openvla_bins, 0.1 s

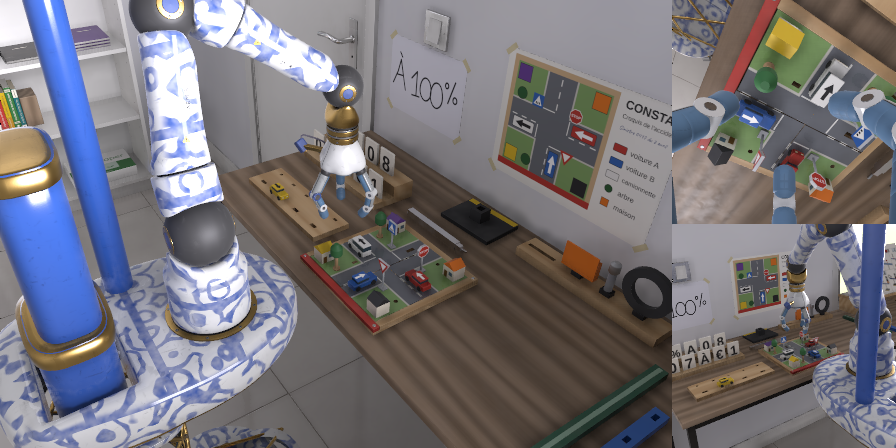R 13 -38 1208, 0 82 57, 83 -32 45, 69, tips 0 -43 147, 37 21 147, -37 21 147. Base. Camera 827, 0 -82 -57

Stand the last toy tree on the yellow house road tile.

132 122 132 128 128 129 125 128 128 128 128 128 128 128 128 128 128 128 128
